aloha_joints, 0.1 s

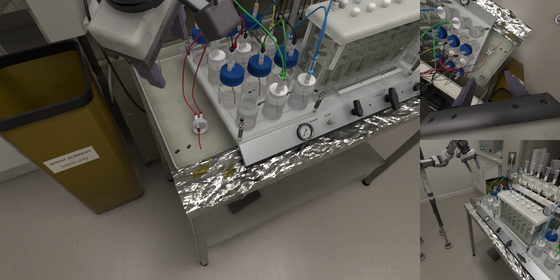R joints -117 84 57 109 -76 -107 63, 441 488 1068, 20 34 -92, -68 -62 -38, 64. Torso joints 615. Camera 378 208 1283, 22 52 -83, 91 -41 -1
[-2.040, 1.461, 1.000, 1.902, -1.329, -1.867, 1.094, 0.58, 0.615]

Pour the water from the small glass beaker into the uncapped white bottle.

[-2.029, 1.349, 1.011, 1.806, -1.135, -1.777, 0.856, 0.58, 0.616]
